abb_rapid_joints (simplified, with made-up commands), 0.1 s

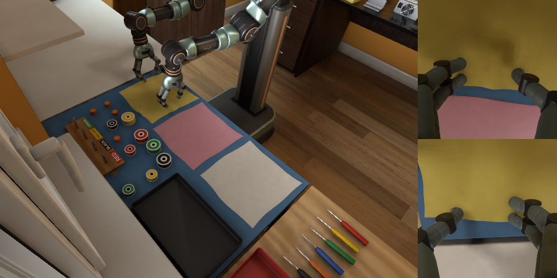R joints 30 -11 66 4 -94 5, 574 -96 32, 1 23 -97, 100 0 1, 57, tips 0 -40 145, 12 34 146, -12 34 147. L joints 35 -13 58 -5 -91 7, 598 95 33, 3 -10 -99, -100 0 -3, 57, tips 0 40 146, 12 -34 147, -12 -35 147. Torso joints 706. Base. Camera 1101 809 837, -46 -44 -77, -74 68 5
T_ROB_R: MoveAbsJ [29.9,-10.6,65.9,3.9,-94.3,5.4], v10, fine, tool0;
T_ROB_R: g_MoveTo 56.8;
T_ROB_R: Set_thumb [0.0,-39.6,145.5];
T_ROB_R: Set_index [11.5,34.3,146.5];
T_ROB_R: Set_middle [-11.5,34.5,146.6];
T_ROB_L: MoveAbsJ [35.2,-13.3,57.7,-5.3,-91.1,7.5], v10, fine, tool0;
T_ROB_L: g_MoveTo 57.1;
T_ROB_L: Set_thumb [0.0,39.9,145.8];
T_ROB_L: Set_index [11.5,-34.1,146.7];
T_ROB_L: Set_middle [-11.5,-34.6,147.0];
Set_torso [705.8];
Set_base [0.0,0.0,0.0];

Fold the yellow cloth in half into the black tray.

T_ROB_R: MoveAbsJ [31.3,-11.2,64.0,2.1,-94.4,5.9], v80, fine, tool0;
T_ROB_R: g_MoveTo 41.0;
T_ROB_R: Set_thumb [0.0,-26.6,143.5];
T_ROB_R: Set_index [11.5,22.3,144.5];
T_ROB_R: Set_middle [-11.5,22.5,144.6];
T_ROB_L: MoveAbsJ [35.7,-13.6,57.0,-6.1,-91.1,7.7], v40, fine, tool0;
T_ROB_L: g_MoveTo 42.9;
T_ROB_L: Set_thumb [0.0,27.9,143.8];
T_ROB_L: Set_index [11.5,-23.1,144.7];
T_ROB_L: Set_middle [-11.5,-22.6,145.0];
Set_base [-0.2,0.0,0.0];
